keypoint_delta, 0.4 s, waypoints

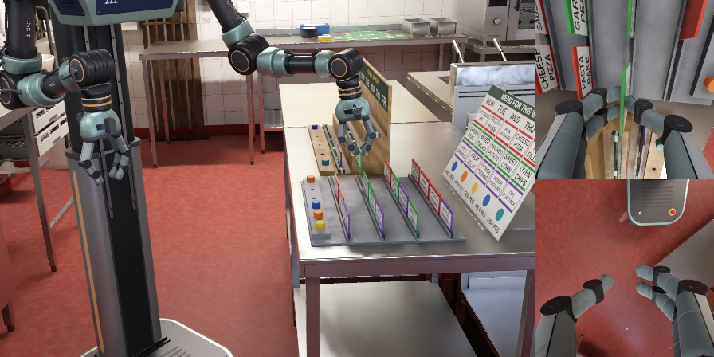R -367 426 1209, 0 100 0, 65 0 76, 26, tips 0 -22 146, 12 21 147, -12 21 147. L 227 488 1521, 15 99 1, -99 15 0, 0, tips 0 7 145, 12 -9 146, -12 -9 146. Base. Camera 594, -1 35 94, 100 4 0

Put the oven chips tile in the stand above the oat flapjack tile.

R500500501503500502497500496t500499501i500500500m500500500 L494469583489500510498500510t500491495i500506497m500506497 B500500500
